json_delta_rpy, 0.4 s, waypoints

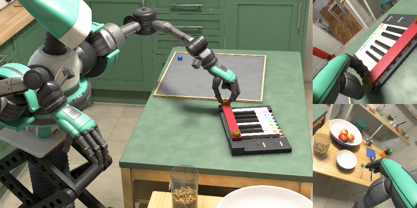R 402 -332 218, 1 1 -100, 100 1 1, 96, tips 15 -12 123, 21 106 124, 4 106 125, -13 107 122, -28 104 102. L 516 358 64, 0 0 -100, -98 -21 0, 16, tips 17 -32 124, 24 -62 125, 6 -64 125, -10 -41 56, -22 -41 51. Base. Camera 1086 -1215 915, -42 78 -46, 89 45 -4

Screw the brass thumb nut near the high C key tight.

{"right": {"position": {"x": 0.9, "y": 0.5, "z": 0.4}, "rotation": {"roll": -0.3, "pitch": 0.3, "yaw": -0.5}, "thumb": {"thumb_x": 0.0, "thumb_y": 0.1, "thumb_z": 0.0}}, "left": {"position": {"x": -1.2, "y": 3.2, "z": 0.1}, "rotation": {"roll": 0.0, "pitch": -0.4, "yaw": -35.9}, "grip": 0.01, "thumb": {"thumb_x": -0.1, "thumb_y": -21.2, "thumb_z": -8.0}, "index": {"index_x": -2.1, "index_y": 11.3, "index_z": -3.8}, "middle": {"middle_x": -0.3, "middle_y": 10.0, "middle_z": -3.9}, "ring": {"ring_x": -1.0, "ring_y": -2.0, "ring_z": -1.0}, "little": {"little_x": 0.4, "little_y": 0.2, "little_z": 0.0}}, "base": {"forward": 0.0, "left": 0.1, "turn_left": 0.1}}
